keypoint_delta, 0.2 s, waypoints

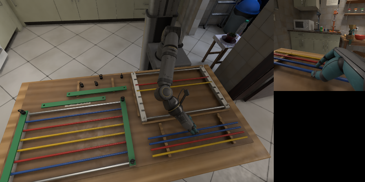R 296 570 211, 73 68 -8, 8 -21 -97, 6, tips 12 26 105, 13 52 105, 5 37 62. Base. Camera 612, 5 82 58, 100 -6 0

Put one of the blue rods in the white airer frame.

R500512500500501504501499496t500501500i500500500m500499499 B500500500
